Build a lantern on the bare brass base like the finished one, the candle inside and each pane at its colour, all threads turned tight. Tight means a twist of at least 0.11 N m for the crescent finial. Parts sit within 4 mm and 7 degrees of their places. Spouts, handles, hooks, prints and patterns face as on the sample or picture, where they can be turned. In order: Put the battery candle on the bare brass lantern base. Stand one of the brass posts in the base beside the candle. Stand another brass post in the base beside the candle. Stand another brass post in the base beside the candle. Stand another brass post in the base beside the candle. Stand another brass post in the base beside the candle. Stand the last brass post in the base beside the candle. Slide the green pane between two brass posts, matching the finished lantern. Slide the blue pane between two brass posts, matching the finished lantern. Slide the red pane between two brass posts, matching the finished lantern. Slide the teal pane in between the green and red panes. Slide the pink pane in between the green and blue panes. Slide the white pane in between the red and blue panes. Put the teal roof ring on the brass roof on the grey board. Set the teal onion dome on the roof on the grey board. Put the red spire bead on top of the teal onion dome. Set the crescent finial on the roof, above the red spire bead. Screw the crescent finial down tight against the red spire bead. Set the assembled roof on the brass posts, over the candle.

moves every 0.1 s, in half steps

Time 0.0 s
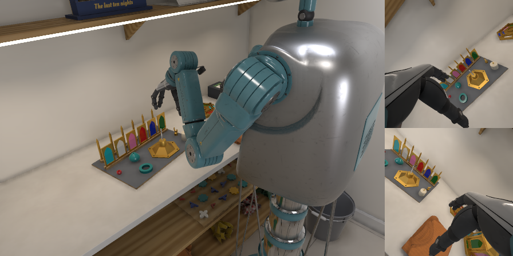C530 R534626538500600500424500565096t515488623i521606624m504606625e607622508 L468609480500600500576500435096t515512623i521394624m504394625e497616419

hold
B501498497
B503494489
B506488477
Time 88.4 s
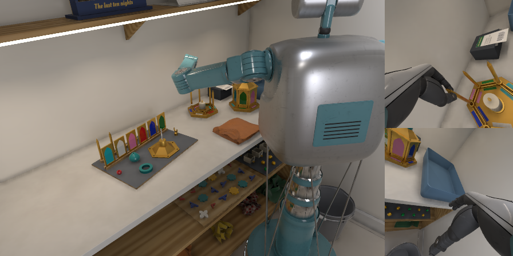C530 R662648584500600500493500600096t515488623i521606624m504606625e696644512 L486647624499600506520507402000t515462624i516442625m506456563e483599525

hold
L502502500498500500500
L502504500496500499500
hold
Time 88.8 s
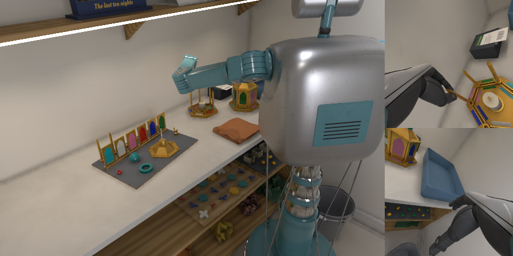C530 R662648584500600500493500600096t515488623i521606624m504606625e696644512 L486647624499600504520504402000t515462624i516442625m506456563e483599526

hold
hold
hold
hold
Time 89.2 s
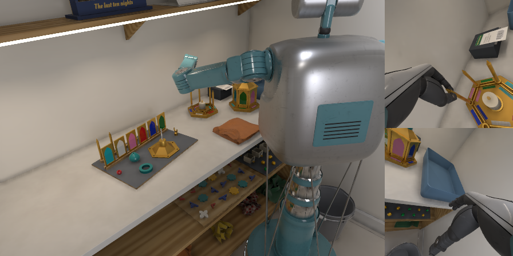C530 R662648584500600500493500600096t515488623i521606624m504606625e696644512 L486648624499600504520504402000t515462624i516442625m506456563e483599526

hold
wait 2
L500502500
hold
L500504498
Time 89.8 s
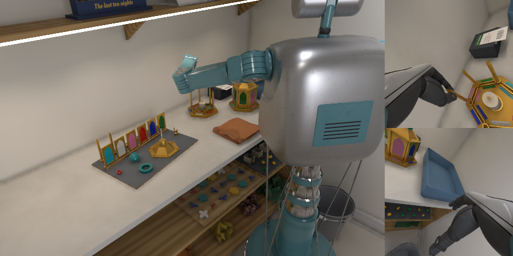C530 R662648584500600500493500600096t515488623i521606624m504606625e696644512 L486648624499600504520504402000t515462624i516442625m506456563e483599526

L500504498
L500504500
L502502500
L502504500
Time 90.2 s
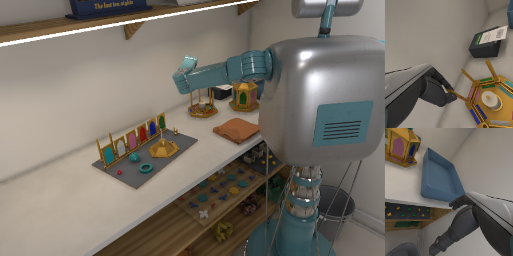C530 R662648584500600500493500600096t515488623i521606624m504606625e696644512 L486649624499600504520504402000t515462624i516442625m506456563e483600526

L500504500
L500504500
L500504500
L498506500
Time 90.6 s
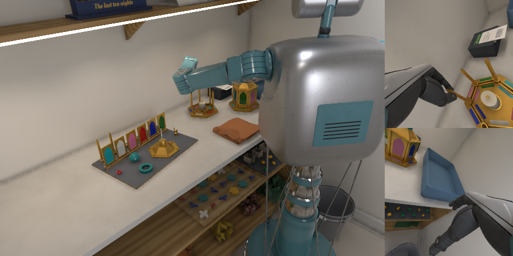C530 R662648584500600500493500600096t515488623i521606624m504606625e696644512 L486650624499600504520504402000t515462624i516442625m506456563e483600526

L498506500
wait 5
Lt502488495i502512496m500499500
Lt502487495
L500508500
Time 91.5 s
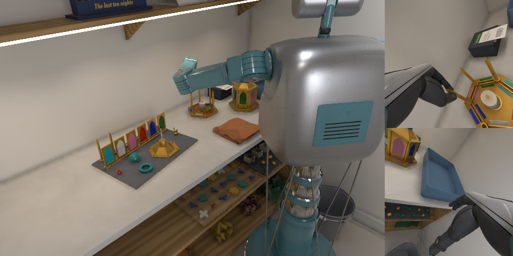C530 R662648584500600500493500600096t515488623i521606624m504606625e696644512 L486650624499600504520504402000t515462624i516442625m506455563e484600526

L500512500t501487496i502513496
L500516500
L498520500
L498522500
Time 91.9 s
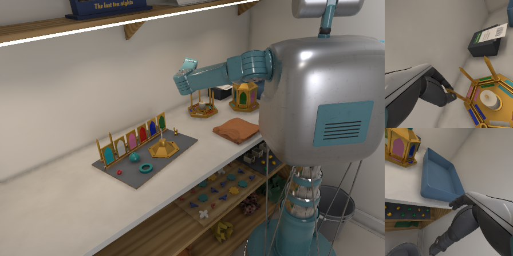C530 R662648584500600500493500600096t515488623i521606624m504606625e696644512 L486652624499600504520505402000t515461624i516442625m506455563e484601526

L500522498
L500518498
hold
L500506500
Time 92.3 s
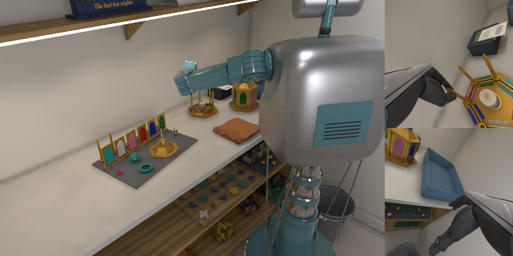C530 R662648584500600500493500600096t515488623i521606624m504606625e696644512 L486653624499600504520505402000t515461624i516442625m506455563e484602526

L500500500
L500500500
hold
hold
L500500500
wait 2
Lt501494498i501507498
Lt500499500i500500501
Lt500501500i500499500
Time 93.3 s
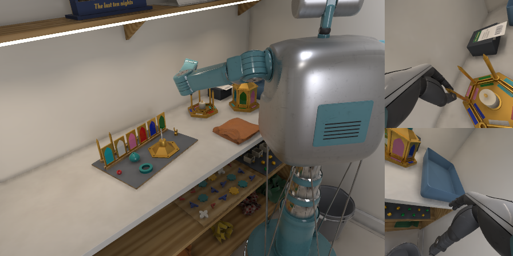C530 R662648584500600500493500600096t515488623i521606624m504606625e696644512 L486653624499600504520504402000t515462624i516441626m506455563e484602526

Lt500502500i500499500
Lt500502500i500498499
Lt500503500i499497500
Lt500503500i499496500
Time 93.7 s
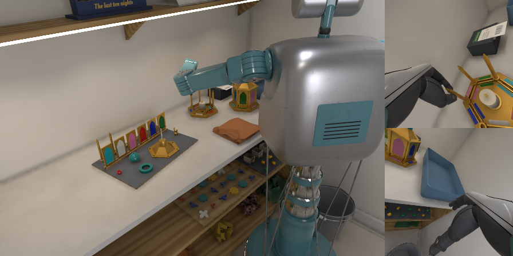C530 R662648584500600500493500600096t515488623i521606624m504606625e696644512 L486653624499600504520504402003t514465624i515438626m506455563e484602526

Lt500504500i499498500m500500502
Lm500501506
Lm500501504
Lt501502500m500501507
